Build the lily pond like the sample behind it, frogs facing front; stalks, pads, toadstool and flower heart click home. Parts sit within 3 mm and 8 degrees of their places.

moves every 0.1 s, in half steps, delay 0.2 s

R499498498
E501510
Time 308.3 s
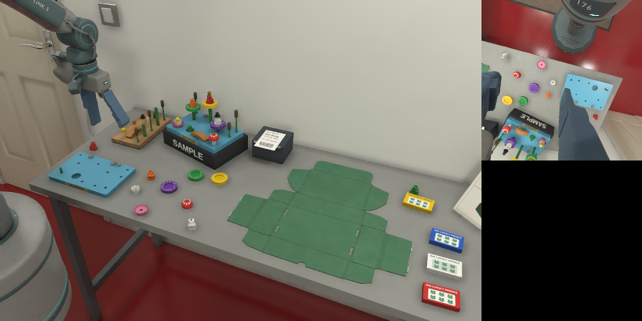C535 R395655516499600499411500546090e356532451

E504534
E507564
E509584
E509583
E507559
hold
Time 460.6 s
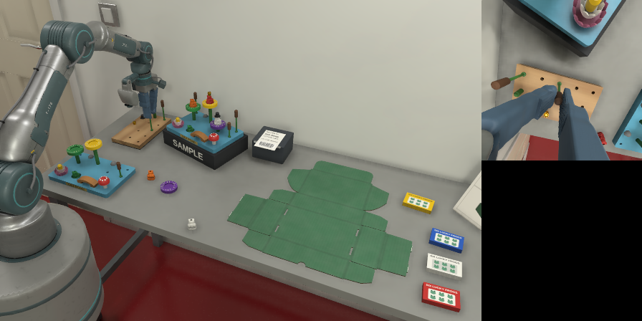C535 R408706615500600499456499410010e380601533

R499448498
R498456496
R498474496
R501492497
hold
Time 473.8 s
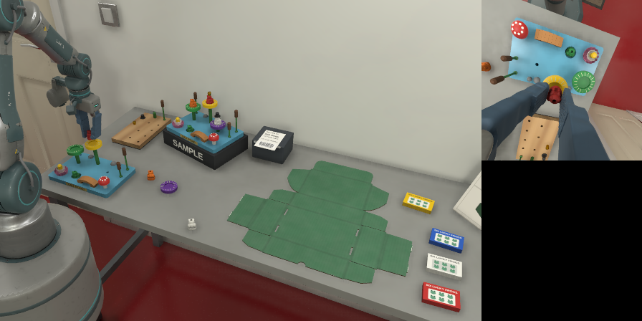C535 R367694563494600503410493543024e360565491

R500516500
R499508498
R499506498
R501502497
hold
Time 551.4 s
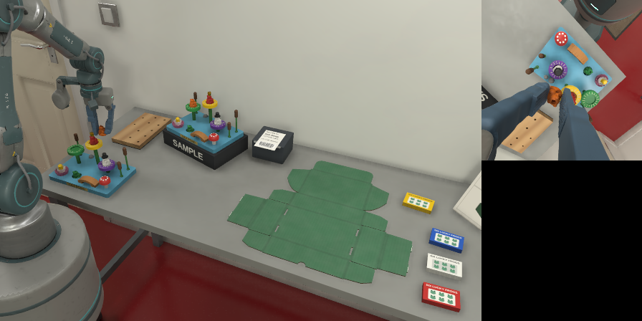C535 R378687556493600500400493498023e362563484

R463492505500460502500
R464496505500460502500
R463498504499458502500
R464498504500458500500
R464496506500460500500
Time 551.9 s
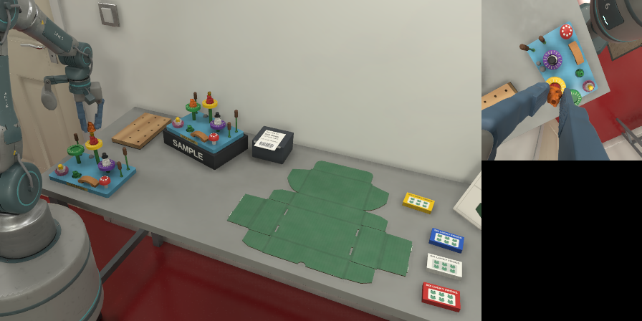C535 R368686558493600497408493462023e360563485

R465498506499460502500
R463504505499460502500
R465510503500460503500
R466516505501460501500
R467524504500462500500
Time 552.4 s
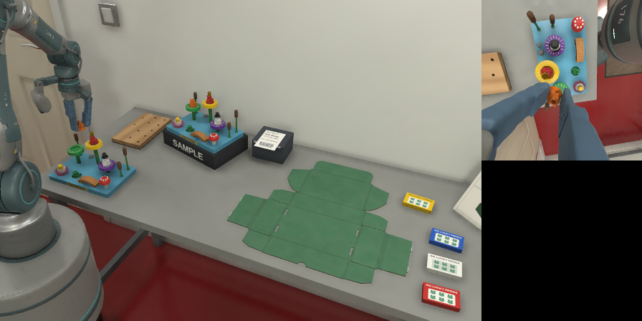C535 R359686560494600494428492431023e357564488

R470544505500466500500
R475560503500470500500
R484556501501480502500
R490540499500488500500
R496518497
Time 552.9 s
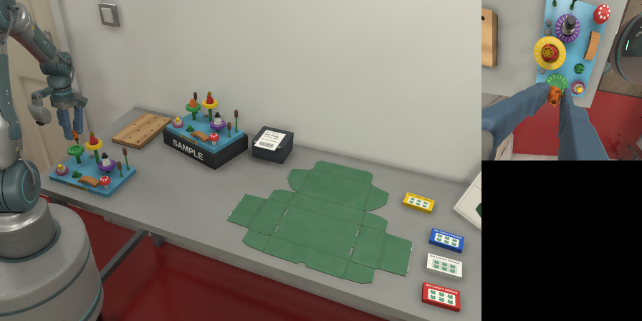C535 R352697562496600492452491413023e354567496

hold
hold
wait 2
R503498496
hold
hold
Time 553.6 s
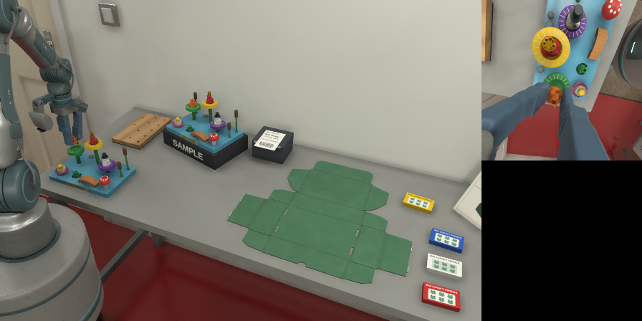C535 R351701562496600492455491411023e354569499

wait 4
R504510494
R506522490
R504524491
R502516495
R501510497
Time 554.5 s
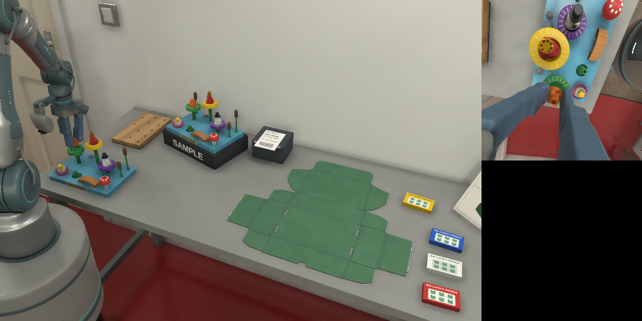C535 R351703561496600492455491411023e354569501

R501506497
hold
hold
hold
R501498497500500500510
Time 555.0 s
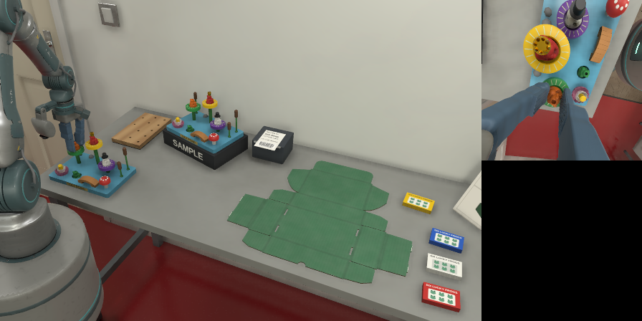C535 R352707560496600492455491411023e354570502

hold
hold
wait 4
R500496496
R500488496
R500474496
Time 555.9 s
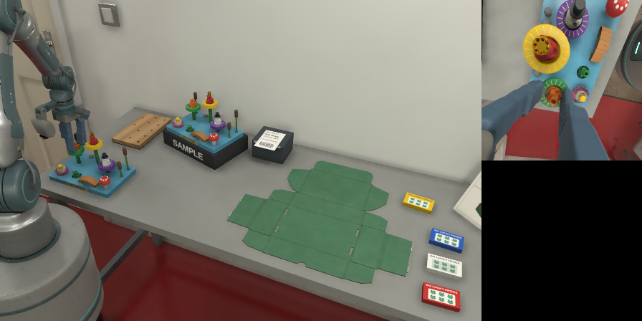C535 R352707560497600492455491411033e354570503

R502454499503500501500
R504434503504500500500
R506418508505500497500
R509406513507500496500
R511406517507500496500
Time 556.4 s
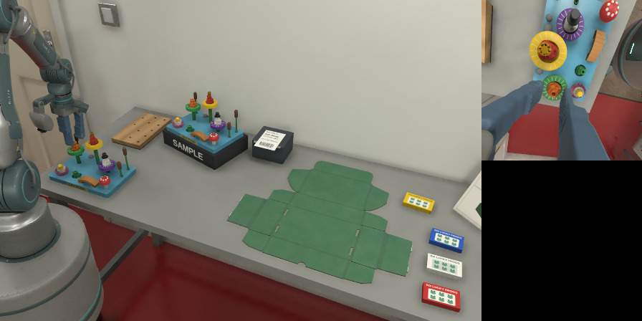C535 R352699561496600493455492411033e354567496

R510416515507500496500
R508436512505500497500
R505454506504500498500
R504470503
hold
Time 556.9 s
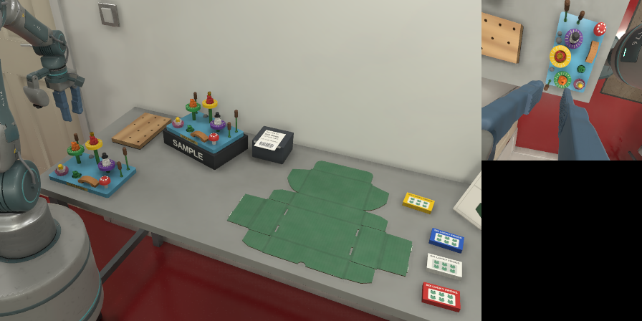C535 R354678565499600499455499411033e354563484

hold
hold
hold
hold
hold
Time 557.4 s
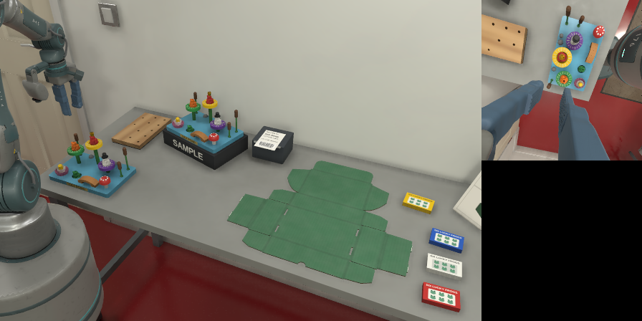C535 R354674565500600500455499411033e354562482

hold
hold
hold
hold
hold
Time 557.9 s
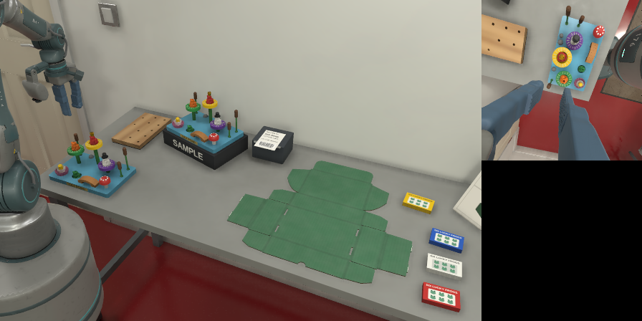C535 R354674565500600500455499411033e354562482

done
